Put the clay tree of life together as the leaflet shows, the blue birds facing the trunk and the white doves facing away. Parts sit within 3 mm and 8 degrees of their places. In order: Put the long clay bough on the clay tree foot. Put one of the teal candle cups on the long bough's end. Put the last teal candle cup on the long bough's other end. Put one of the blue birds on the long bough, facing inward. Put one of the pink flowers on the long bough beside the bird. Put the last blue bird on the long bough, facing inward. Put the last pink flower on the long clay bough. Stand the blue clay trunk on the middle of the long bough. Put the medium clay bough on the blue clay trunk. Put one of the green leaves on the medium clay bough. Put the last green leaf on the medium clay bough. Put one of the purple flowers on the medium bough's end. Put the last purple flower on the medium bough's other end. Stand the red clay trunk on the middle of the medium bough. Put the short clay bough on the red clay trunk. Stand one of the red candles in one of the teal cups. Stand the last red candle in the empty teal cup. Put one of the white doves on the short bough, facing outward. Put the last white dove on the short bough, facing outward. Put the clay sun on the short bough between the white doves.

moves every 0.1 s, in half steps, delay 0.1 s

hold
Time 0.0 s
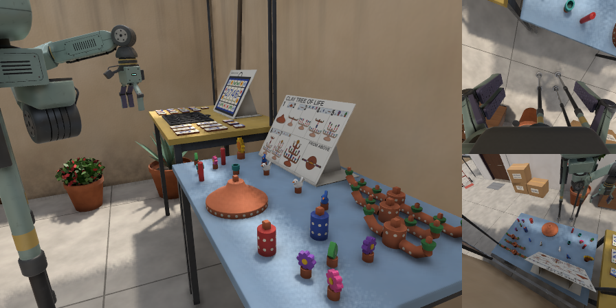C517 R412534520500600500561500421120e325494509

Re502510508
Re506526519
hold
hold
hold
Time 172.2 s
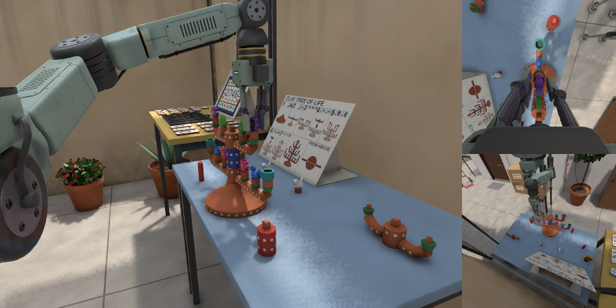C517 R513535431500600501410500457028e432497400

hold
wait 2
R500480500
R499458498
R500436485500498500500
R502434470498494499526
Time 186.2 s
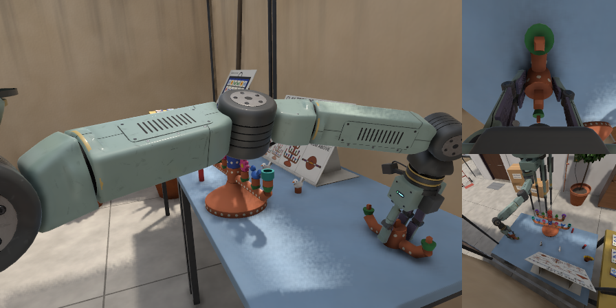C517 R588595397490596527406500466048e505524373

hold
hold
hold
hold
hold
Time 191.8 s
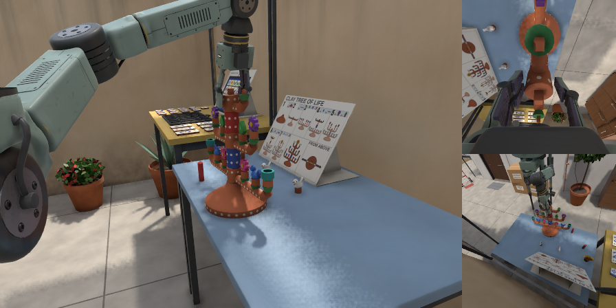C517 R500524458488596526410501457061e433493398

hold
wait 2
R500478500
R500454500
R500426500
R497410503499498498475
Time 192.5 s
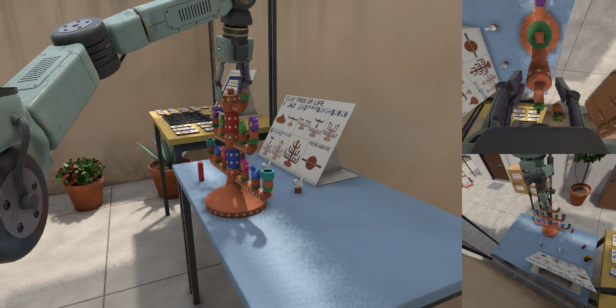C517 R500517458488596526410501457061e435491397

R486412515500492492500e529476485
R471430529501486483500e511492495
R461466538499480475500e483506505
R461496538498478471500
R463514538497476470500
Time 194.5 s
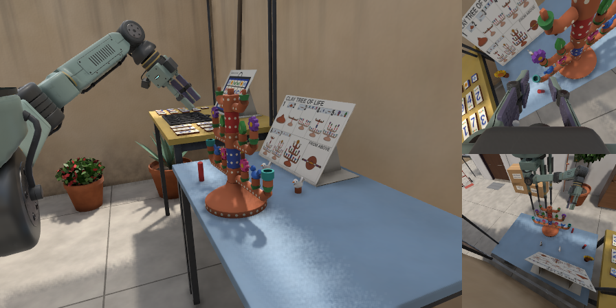C517 R468526485561577520484536408036e400518398

R475566520477474486500
R483568526478472488500
R494564531479472492500
R500564537478470496500
R507562540480468502500
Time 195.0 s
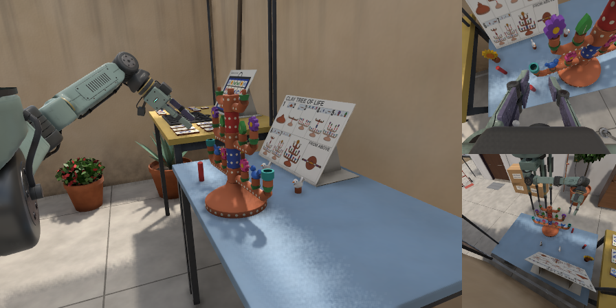C517 R463543491566572520511517402036e397529398

R514560542480466504500
R520564546482466509500
R522568548485470513500
R521574544491480513500
R514578535495488510500
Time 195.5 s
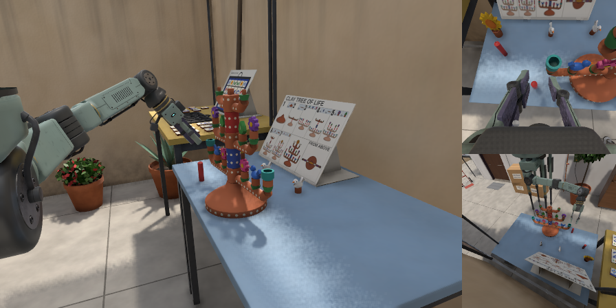C517 R466560503556579524539501408036e409530402

R508564521498494507500
R504544507
R501520502
hold
hold
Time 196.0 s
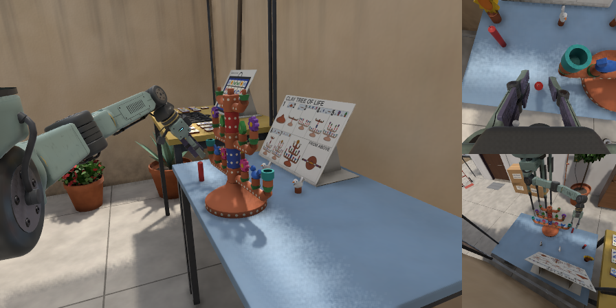C517 R468574508551582525544500410036e418533404

hold
R500520500500502500500
R498542501
R498556501498502501500
R498552501
R500542500
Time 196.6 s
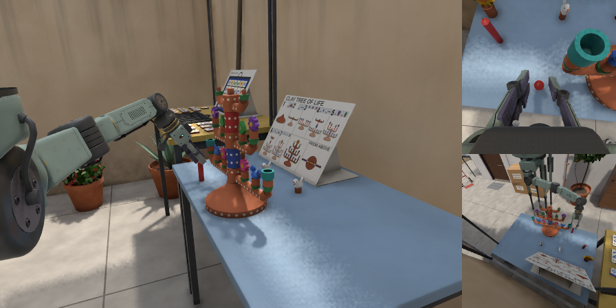C517 R468581508551583524542500409036e419536405

R500528500
R500514500
hold
hold
R502500499500500500473
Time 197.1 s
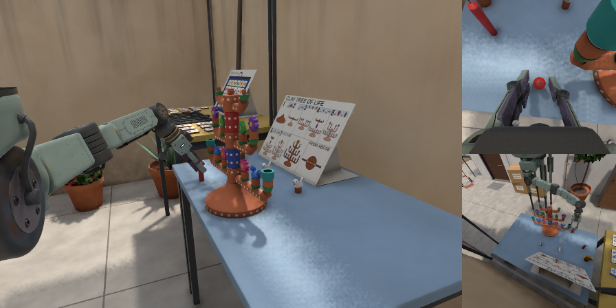C517 R468588508551583524542500409036e420539404

hold
R500500500
hold
hold
hold
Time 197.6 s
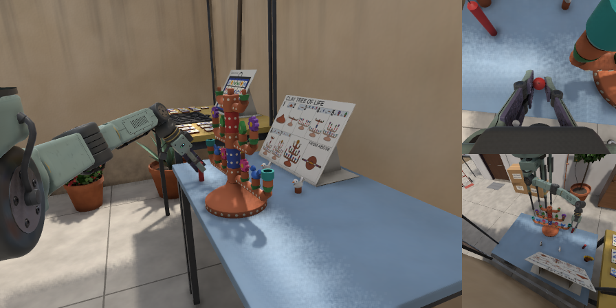C517 R468588508551583524542500409019e420539404

hold
hold
hold
hold
R500480500
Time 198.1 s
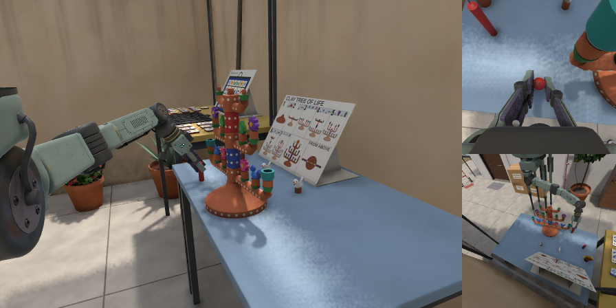C517 R468588508551583524542500409019e420539404

R500458500
R500432500
R502414499
R503400497
R507396494
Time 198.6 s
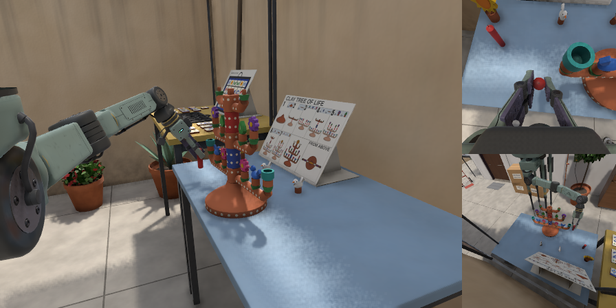C517 R469573508551583524542500409019e420533405

R512396492
R518398491500500500500
R527404484
R533408478
R540428474
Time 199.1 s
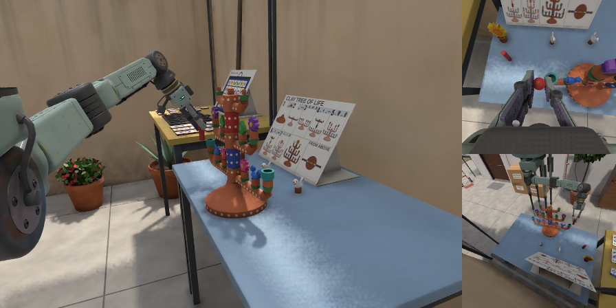C517 R472548505551583524543500410019e422519405

R539458476
R527494484
R510518493
R500522500
hold
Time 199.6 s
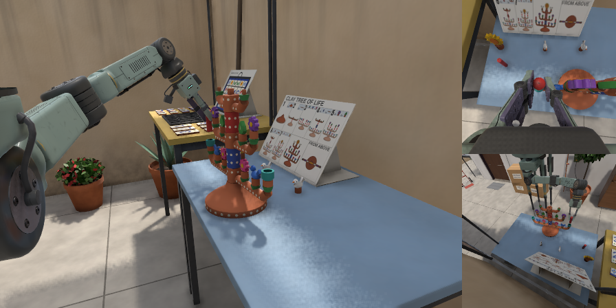C517 R480541500551583524543500410019e420516404

hold
hold
R500512500
R500526500
R498530501
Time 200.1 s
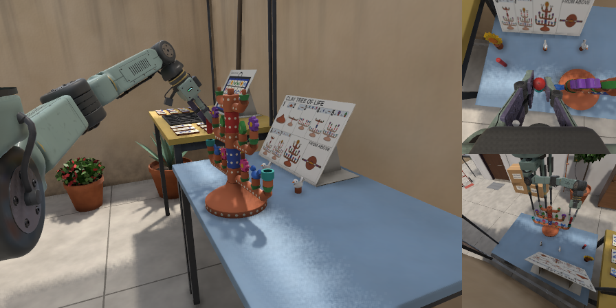C517 R480542500551583524542500409019e420517404

R498524501
R500518500
R500514500
R500516500
R499518498
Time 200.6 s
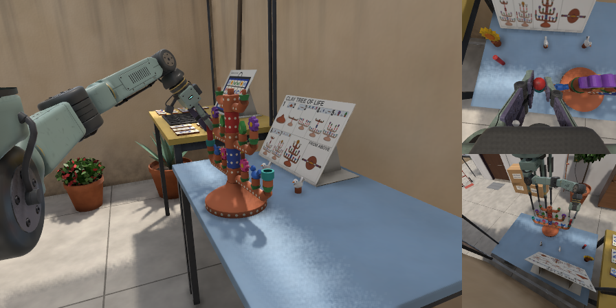C517 R480548501551583524543500409019e418521404

R499518498
R500512500
R500506500
hold
hold
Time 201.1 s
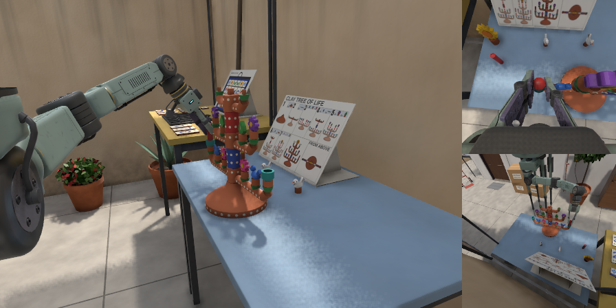C517 R480551500551583524542500409019e417523404

hold
R500500500502500499517
hold
hold
hold
R500500500
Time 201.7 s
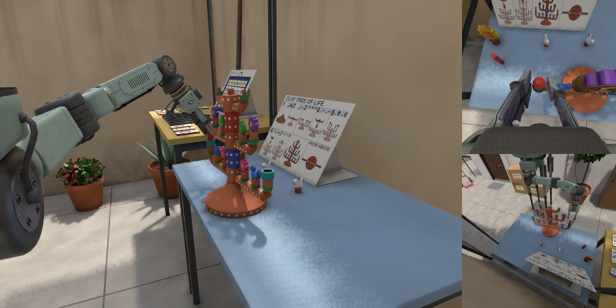C517 R480551500551582525542501409033e416523404

hold
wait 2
R500478500
R498452501
R491422496500504500500
R479414492498510501500
